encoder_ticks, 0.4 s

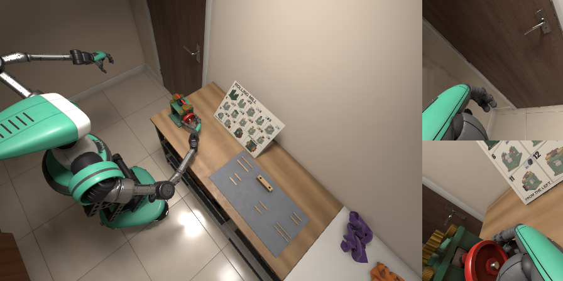R joints 45 28 -53 65 136 -24 4, 625 -18 64, 2 100 -9, 98 -4 -17, 92, tips 14 -8 124, 21 100 126, 3 99 126, -13 95 122, -28 96 107. L joints 32 140 -40 129 75 -31 68, 383 498 254, 18 10 -98, -84 -50 -20, 60, tips 15 -9 124, 23 -84 126, 6 -84 125, -10 -40 66, -21 -39 59. Torso joints 308. Base. Camera 197 -629 1187, 35 31 -88, 77 -64 7
2562,2361,1443,2789,3590,1772,2090,92,14,-8,124,21,100,126,3,99,126,-13,95,122,-28,96,107,2413,3642,1594,3517,2902,1697,2827,60,15,-9,124,23,-84,126,6,-84,125,-10,-40,66,-21,-39,59,308,0,0,2048

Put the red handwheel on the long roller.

2562,2361,1442,2789,3589,1772,2090,96,15,-22,117,21,118,117,4,114,121,-12,114,118,-28,111,97,2413,3642,1594,3517,2902,1697,2827,60,15,-9,124,23,-84,126,6,-84,125,-10,-40,66,-21,-39,59,308,0,0,2048
